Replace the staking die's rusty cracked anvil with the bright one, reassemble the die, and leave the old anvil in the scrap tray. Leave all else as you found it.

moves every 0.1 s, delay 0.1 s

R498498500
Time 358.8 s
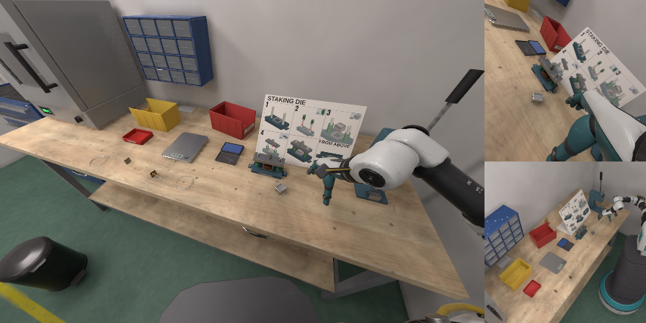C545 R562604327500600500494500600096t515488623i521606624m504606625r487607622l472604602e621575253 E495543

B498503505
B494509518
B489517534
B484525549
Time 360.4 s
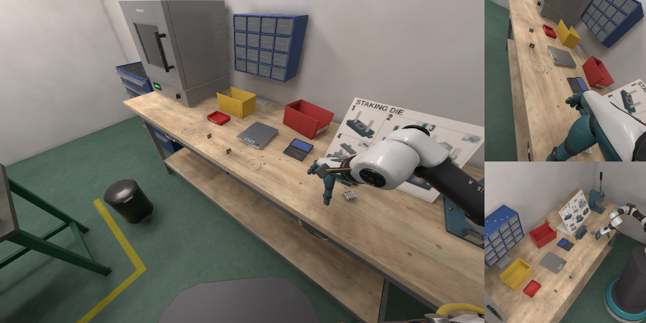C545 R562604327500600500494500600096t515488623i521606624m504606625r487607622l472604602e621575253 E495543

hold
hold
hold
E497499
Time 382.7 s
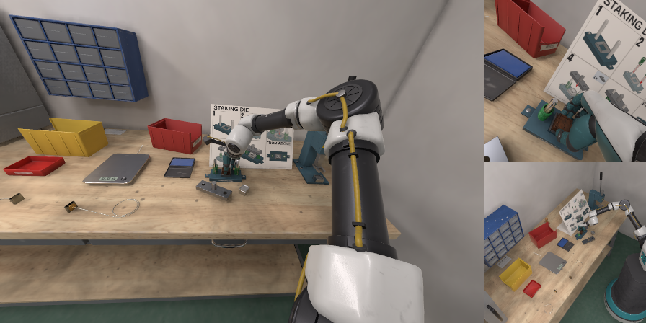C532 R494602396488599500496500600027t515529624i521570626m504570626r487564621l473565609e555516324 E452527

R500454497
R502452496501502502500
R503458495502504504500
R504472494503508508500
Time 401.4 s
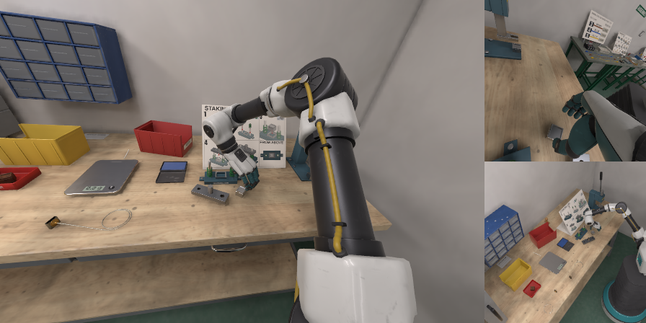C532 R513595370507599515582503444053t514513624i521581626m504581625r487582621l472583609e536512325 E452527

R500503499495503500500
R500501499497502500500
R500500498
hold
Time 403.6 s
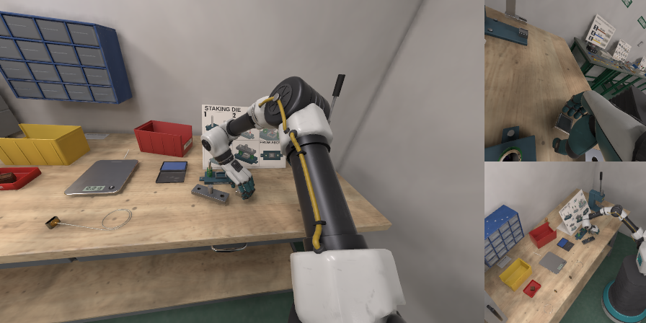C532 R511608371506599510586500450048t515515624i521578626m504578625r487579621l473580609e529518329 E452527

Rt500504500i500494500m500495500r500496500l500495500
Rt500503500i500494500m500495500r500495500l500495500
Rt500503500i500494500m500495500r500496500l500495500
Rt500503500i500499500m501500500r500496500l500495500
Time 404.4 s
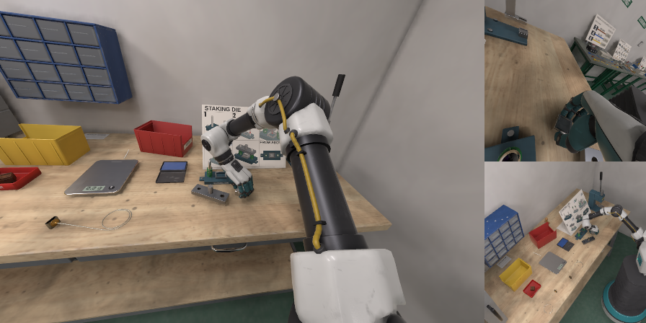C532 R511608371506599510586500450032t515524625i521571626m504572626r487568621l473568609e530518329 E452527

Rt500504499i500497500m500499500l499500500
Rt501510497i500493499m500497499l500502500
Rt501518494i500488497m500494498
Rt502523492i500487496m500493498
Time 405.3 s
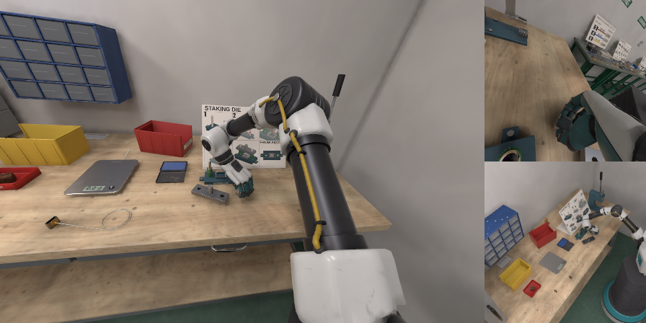C532 R511608371506599510586500450027t515529624i521570625m504571625r487565621l473566609e530518329 E452527

R500485498
R500473498501499500500
R501467498501494500500
R501469498501489501500
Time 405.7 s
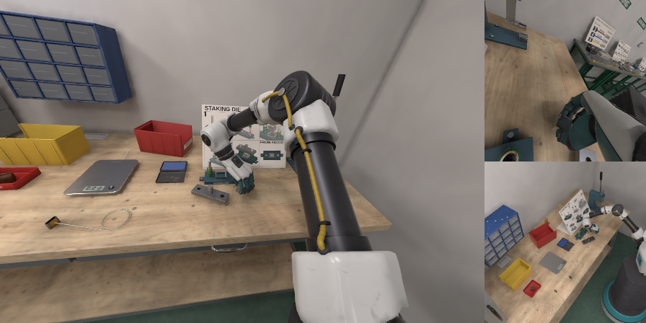C532 R511600371505599511588501452027t515529624i521570625m504571625r487565621l473566609e532514327 E452527

R501475498501485502500
R501480499502482502500
R501484498502480502500
R500484498502480502500
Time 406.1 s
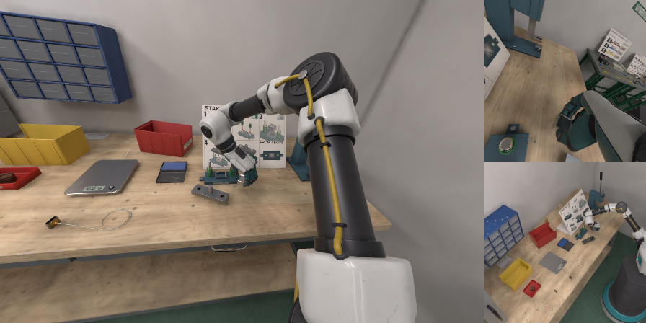C532 R512593371499599514597504475027t515529624i521570625m504571625r487565621l473566609e537508322 E452527

R501484498502480502500
R501483499502480502500
R501484499502480502500
R500484499502480502500
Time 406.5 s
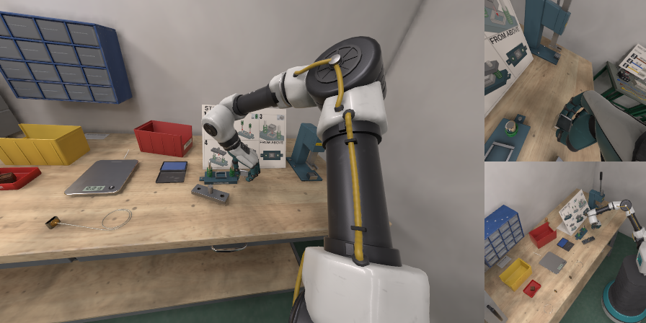C532 R512587371492599515600507503027t515529624i521570625m504571625r487565621l473566609e544503318 E452527

R499486499502480502500
R497487500502480502500
R495490501502480503500
R494492502502480503500
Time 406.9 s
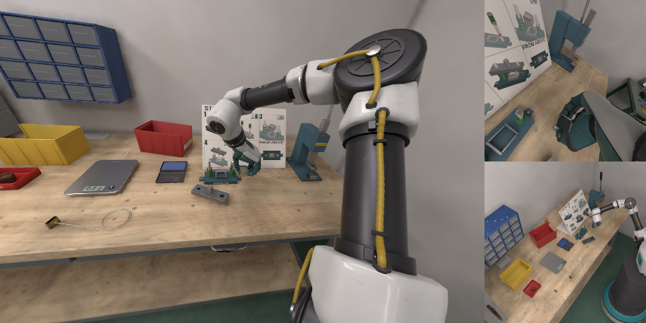C532 R510583372484598514594510531027t515529624i521570625m504571625r487565621l473566609e552502314 E452527

R492494503502480502500
R490496505502480502500
R489497505502481503500
R489497506503481503500
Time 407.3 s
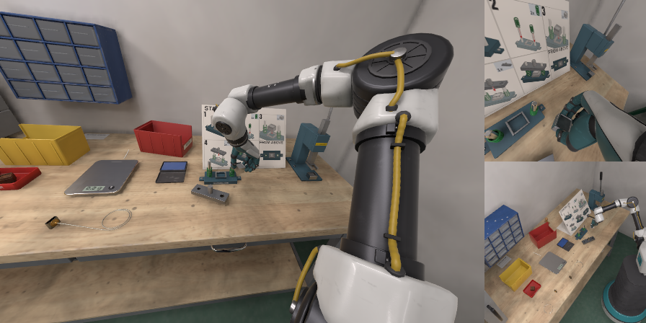C532 R506582374477597511581512557027t515529624i521570625m504571625r487565621l473566609e558503313 E452527

R489497507504480501500
R489497507505481500500
R489496508506481499500
R489496508506481499500
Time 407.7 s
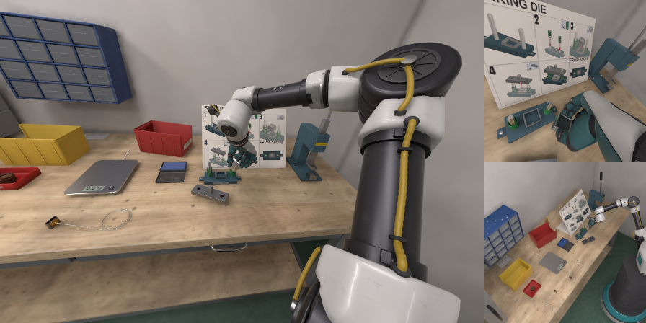C532 R501581378474596511563508577027t515529624i521570625m504571625r487565621l473566609e561505313 E452527

R490496509506481498500
R490496509506481498500
R490496509507481499500
R490496509507481499500
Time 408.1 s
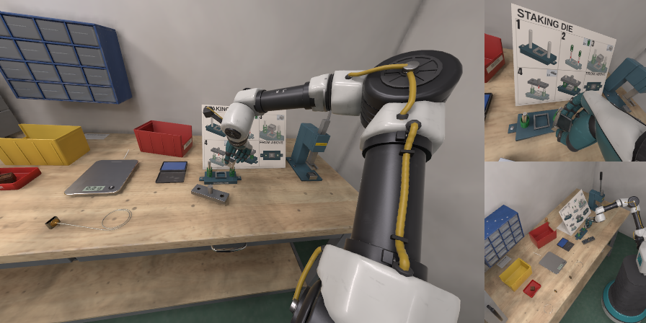C532 R497581382474596511540500592027t515529624i521570625m504571625r487565621l473566609e564507314 E452527

R490496509506481499500
R490496509506481499500t503520494m500492498
R490497509507481499500
R491499508507481499500
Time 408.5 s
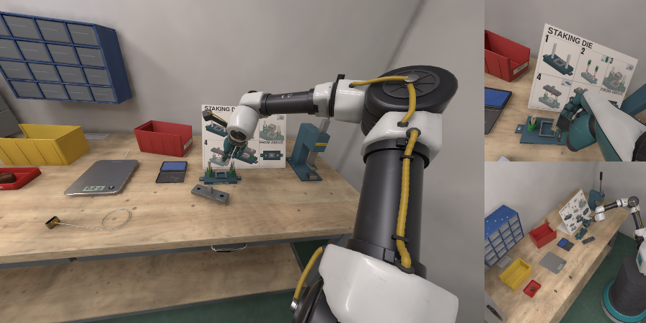C532 R493580386473595512513491599027t516529624i521570625m504571625r487565621l473566609e567512315 E452527

R493501506506481499500
R494503505506483499500
R494512505504489499500
R493522505502494499500
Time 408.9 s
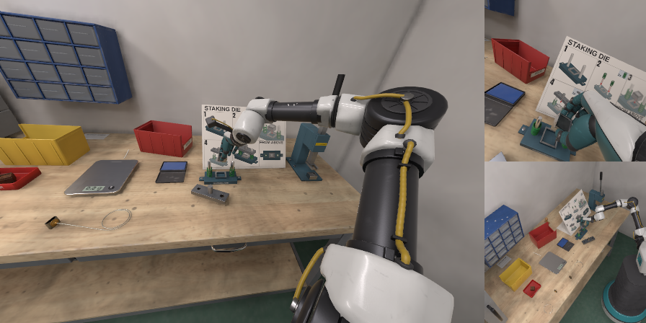C532 R490583390472595513491484598027t516529624i521570625m504571625r487565621l473566609e570518318 E452527

R495529502
R498529500
R500523498
R501515498
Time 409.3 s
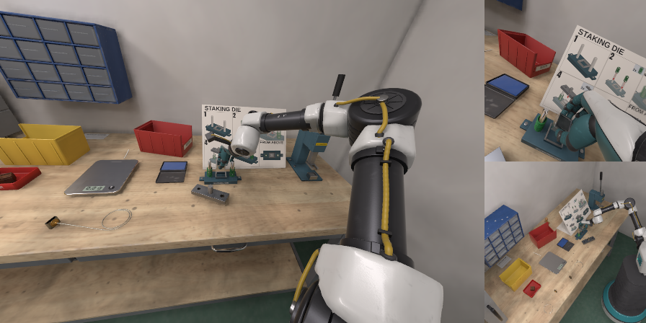C532 R489595391472595512488484598027t516529624i521570625m504571625r487565621l473566609e566519321 E452527

R500508498
R500504498t501521493
hold
hold
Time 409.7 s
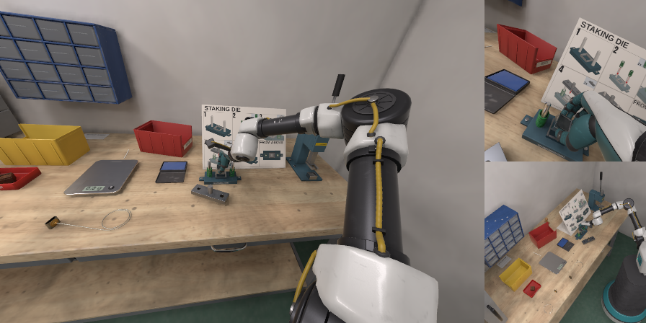C532 R489598391472595513489484598027t516529624i521570625m504571625r487565621l473566609e565519322 E452527

hold
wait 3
R500500498502500500500
R501503498503499500500
R501504497
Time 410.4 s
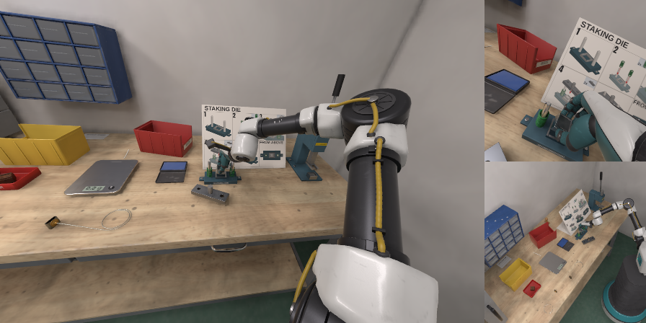C532 R489599391472595514488482598027t516529624i521570625m504571625r487565621l473566609e565519322 E452527

R501504498
R501502497
R502500496
R502498496t500520493l500498500
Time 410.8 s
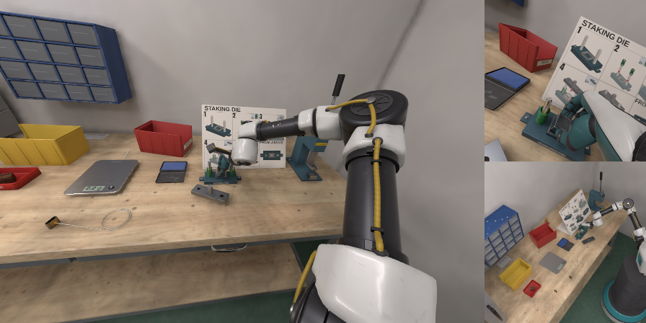C532 R490601390472595515488481597027t516529624i521570625m504571625r487565621l473567609e565520322 E452527

R502498496499500499500
R501499498496500496500
R499500500494501493500
R497501500493501491500
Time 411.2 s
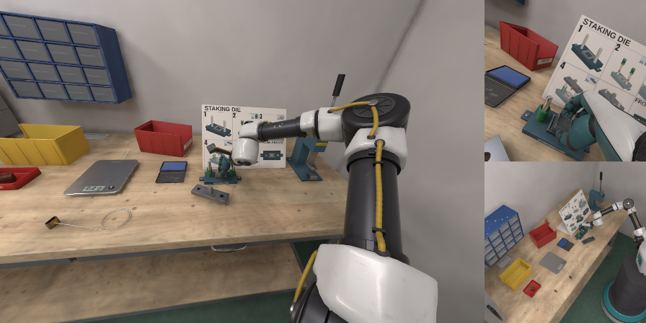C532 R490601390475596511487485598027t515529624i521570625m504571625r487565621l474568610e563519323 E452527

R497501500493500491500
R497501500493500492500
R498501500495500494500
R498500499
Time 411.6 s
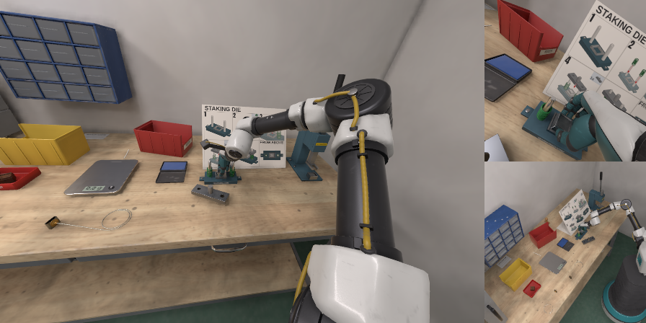C532 R490603391486599502486496599027t516529624i521570625m504571625r487565621l473566609e555516324 E452527

R499500499499500499500
hold
hold
hold
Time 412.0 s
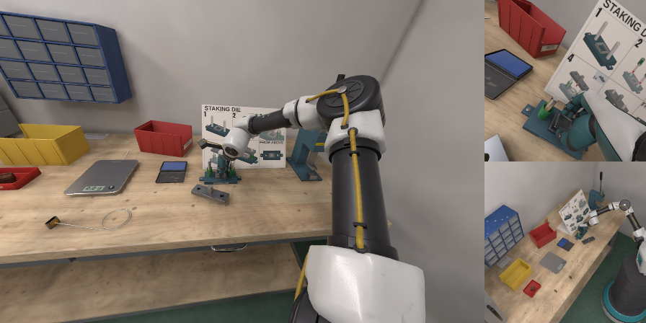C532 R489604391488599500486498599027t515529624i521570625m504571625r487565621l473565609e553516324 E452527

Rt500510498i500493499m500496499
Rt500501500i500500501m500499500
Rt500498500i500502500m500502500r500502500l500502500
R500498498t500496500i500504500m500504500r500505500l500505500
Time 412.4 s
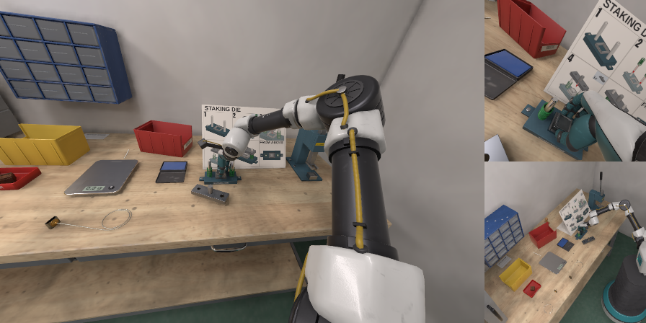C532 R489604391488599500486498599030t516527624i521572626m504572626r487565621l473565609e553516324 E452527

Rt500488499i500510499m500510499r500512500l500514500
Rt500486500i500510500r500513500l500515500
Rt500490500i500504500m500504500r500510500
Rt500496500l500505500
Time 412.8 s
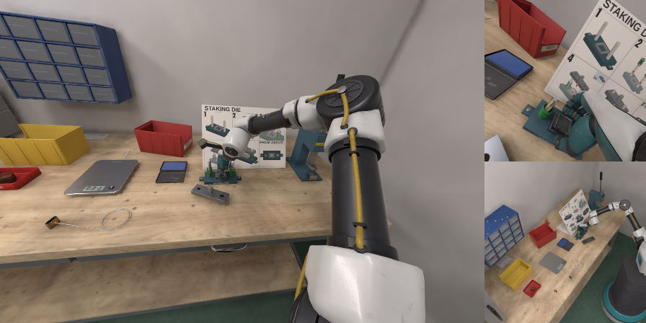C532 R489604391488599500486498599053t515514624i521582626m504581625r487579621l473581609e553516325 E452527

hold
hold
R500492498
R500481498
R500466496
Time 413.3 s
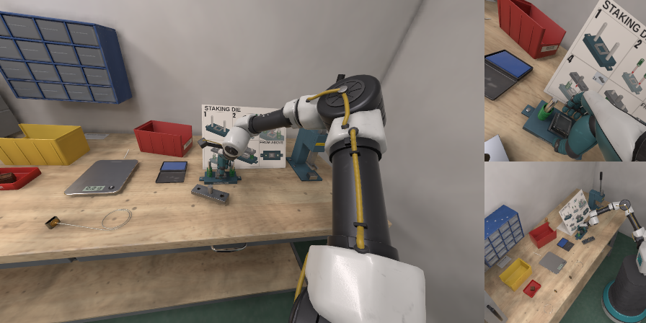C532 R489601391488599500486498599052t515513624i521580626m504580625r487580621l473583610e554515324 E452527

R499453492
R498454486500502502500
R496466480500507507500
R495479474500512510500
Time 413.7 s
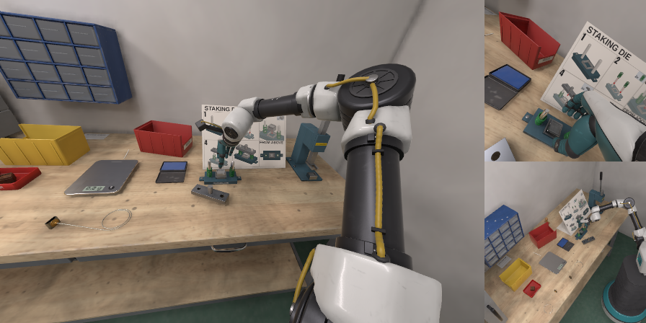C532 R488585387484599501490497599052t515513624i521580626m504580625r487581621l473583610e560510318 E452527

R495488470500514512500
R495493468500514513500
R494496465500514514500
R495500466500515513500
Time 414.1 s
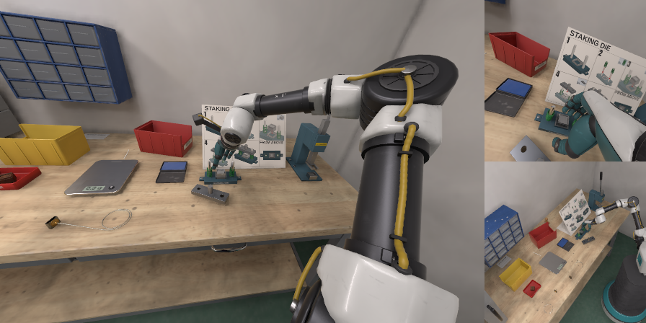C532 R485582374467594506511497599052t515513624i521580626m504580625r487581621l473583610e564507313 E452527

R495504468500515513500
R495511474499512511500
R495518479499507507500
R497521486
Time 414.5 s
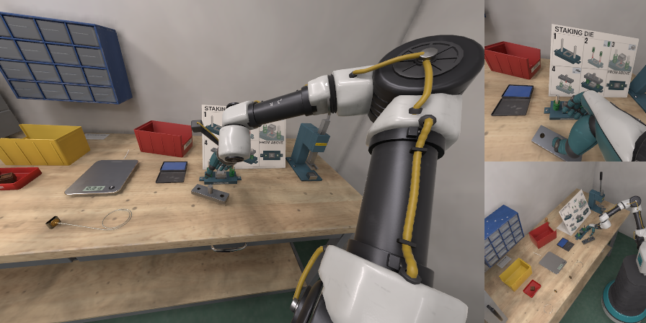C532 R483586364455588513527500596052t515513624i521580626m504580625r487581621l473583610e560502311 E452527

R498517492500501500500
R499511497
R500506498
R500502498
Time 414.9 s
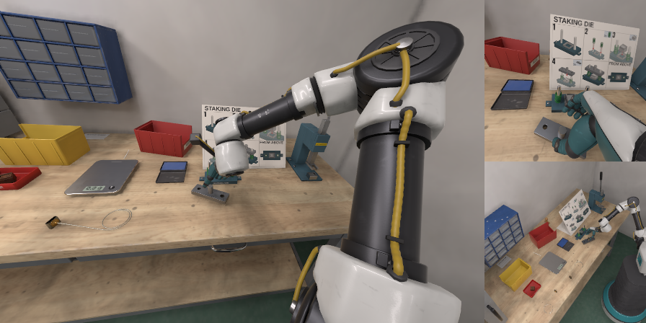C532 R482592363455588513528500596052t515513624i521580626m504580625r487581621l473583610e555500312 E452527

hold
hold
R500510498t500495501i500505500m500505500r500505500l499505500
R501521498l500504500
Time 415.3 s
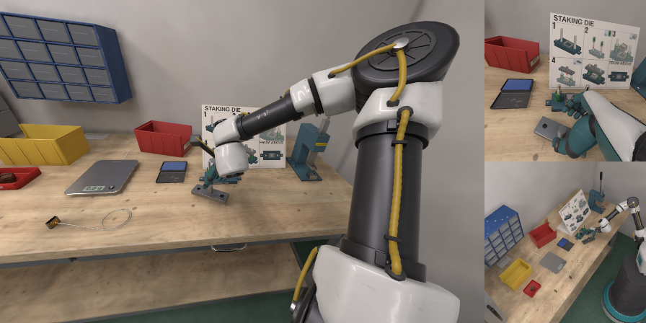C532 R482594363455588513528500596055t515512624i521581626m504582625r487582621l473585610e553500312 E452527

R500528498t500496500l500503499
R500526499
R500520498
R500514498
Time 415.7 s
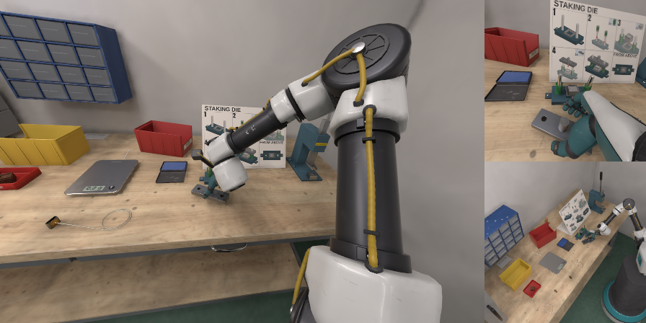C532 R483605362455588513528500596062t515508624i521585626m504585625r487585621l473588609e544501316 E452527

R500508498
R500504499
R500501499
hold
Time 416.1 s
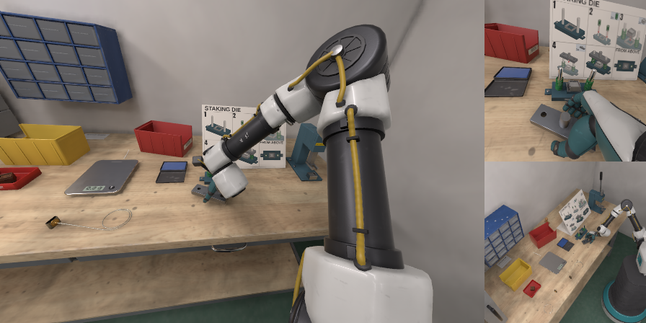C532 R483607363455588513528500596062t515508624i521585626m504585625r487585621l473588609e541502317 E452527

hold
hold
R499499499t500506500i500497500m500495500r500495500l500494500
hold
R499500499t500506500i500496500m500495500r500495500l500494500
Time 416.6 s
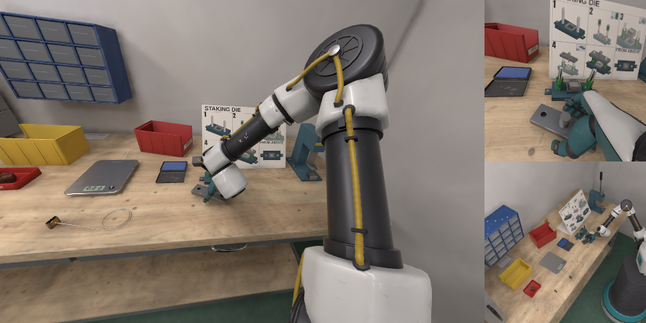C532 R483608363455588513528500596055t515512624i521583626m504581625r487582621l473583609e540502317 E452527

Rt500504500i500496500m500495500r500495500l500494500
Rt500504500i500496500m500495500r500495500l500494500
R500498499t500504500i500495500m500495500r500495500l500494500
Rt500504500i500495500m500495500r500495500l500494500
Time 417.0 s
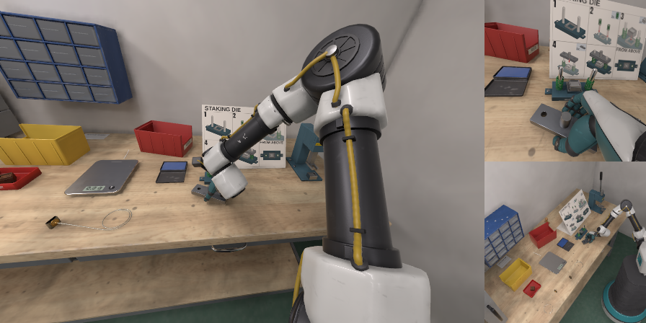C532 R483608363455588513528500596045t516517624i521578626m504575625r487576621l473576609e539502317 E452527

Rt499504500i500494500m500495500r500495500l500494500
Rt500499500i500494500m500498500r500496500l500495500
Rt500501500i500498500r500495500
Rt501519496i500491498m500495498l499500500
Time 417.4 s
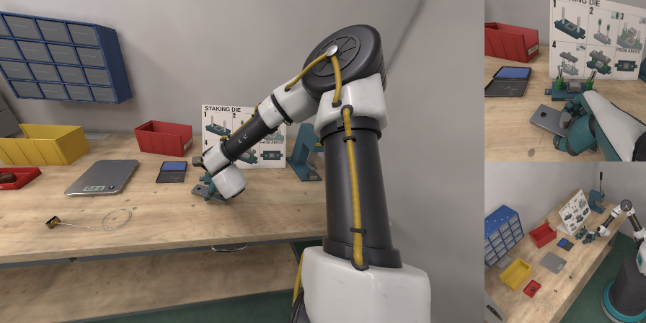C532 R483608363455588513528500596042t515516625i521573626m504573626r487570622l473570609e540502317 E452527

Rt503536489i500483495m500491497l500499500
Rt505547481i500476492m501487496r501495499l500498500
Rt504545482r501494498
Rt504545482i499474492m501486496
Rl501497500
R499496499t504545481
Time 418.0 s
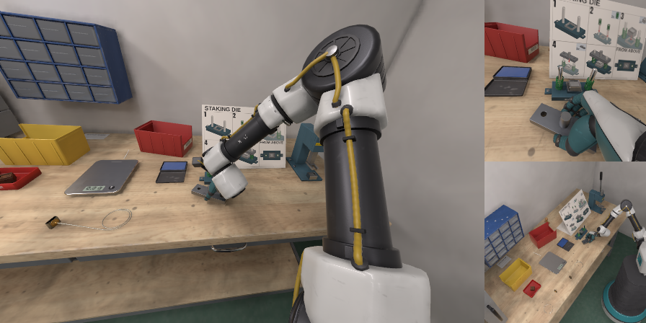C532 R483608363455588513528500596038t516520624i521572625m504572625r487569621l473570609e539502317 E452527

R499487499
R500474500
R502460504501499501500
R504451509500497501500
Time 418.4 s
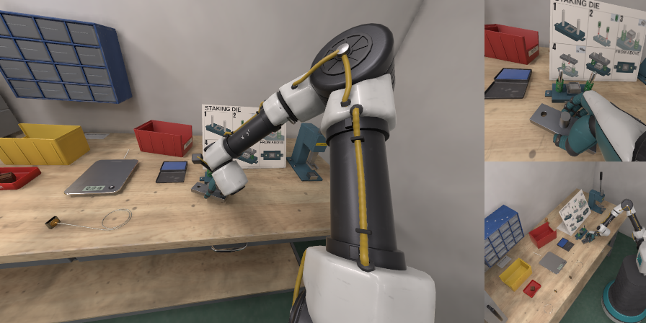C532 R483602363455588513528500596038t516520624i521572626m504572625r487569621l473569609e551502315 E452527

R505455518500492500500
R505462525500486500500
R506471530500483500500
R506473534500482500500
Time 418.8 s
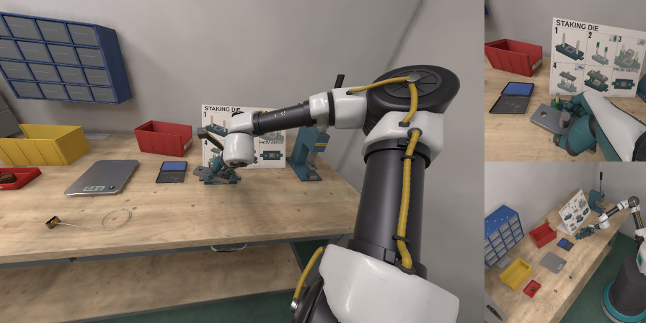C532 R485587371453588507515500599038t516520624i521572626m504572625r487569621l473569609e574519316 E452527

R507475534501482500500
R507477534501482500500
R506483530501483500500
R505494524501487500500
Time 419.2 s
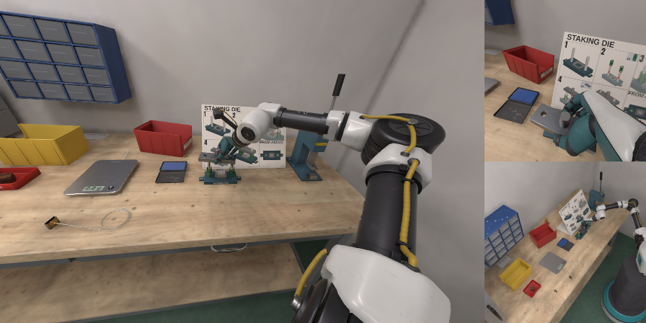C532 R488578385453588495490501600038t516520624i521573626m504572625r487569621l473569609e578529319 E452527

R504505515501492501500
R503512508
R501513503t502545481
R500508500
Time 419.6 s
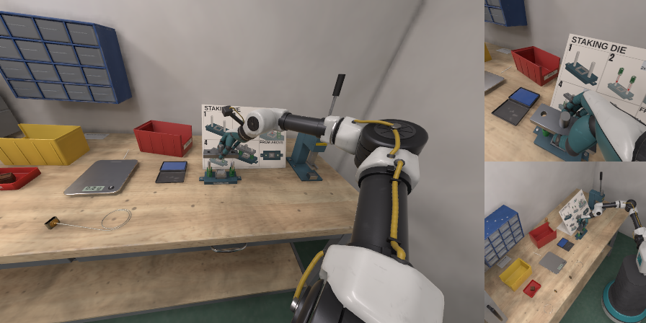C532 R489582391454588490481500598038t516520624i521572626m504572625r487569621l473569609e577532321 E452527

R500503498
R501499497
R501497497
hold
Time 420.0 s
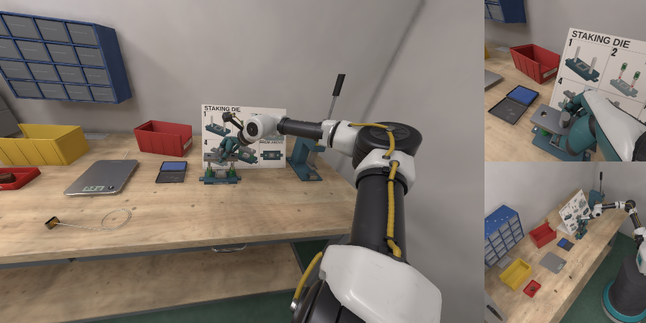C532 R489585392453588491481500598038t516520624i521572626m504572625r487569621l473569609e577533321 E452527

hold
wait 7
R501497497
R501499497
R502501497501499501500
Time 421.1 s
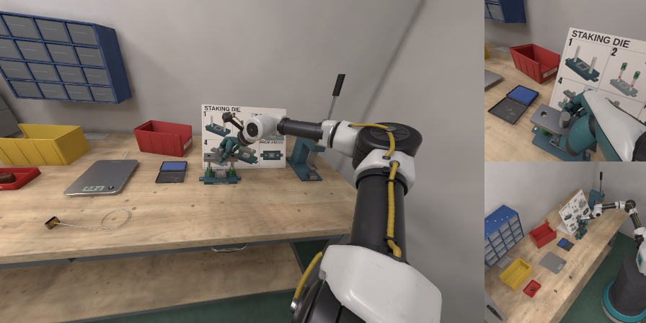C532 R489586392454588491481500598038t516520624i521572626m504572625r487569621l473569609e578533321 E452527

R502502498
R501502498
R501502498
R501502498
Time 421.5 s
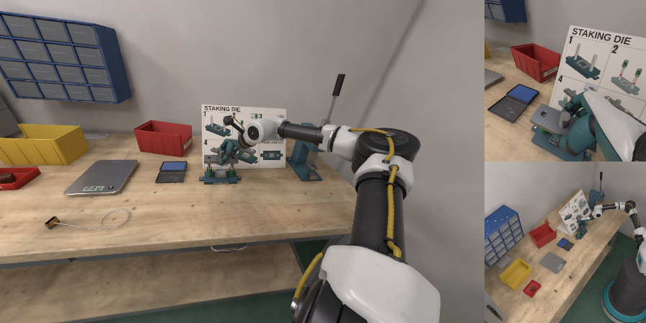C532 R489588391453588491480499598038t516520624i521572626m504572625r487569621l473569609e578536321 E452527

R501502497
R501503497
R501502497
R501502497
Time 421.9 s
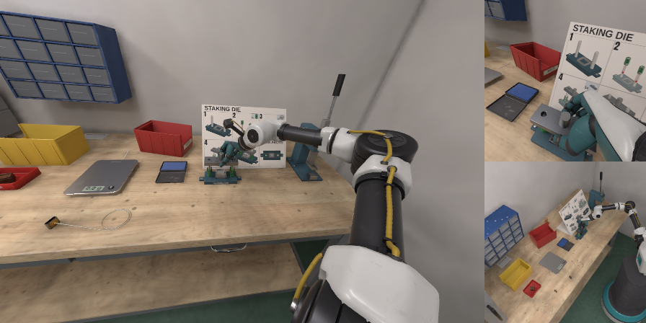C532 R490590391453588491480499598038t516520624i521573626m504572625r487569621l473569609e579537322 E452527

R501502497
R501503497
R501503497t501545482l502497499
R501502497
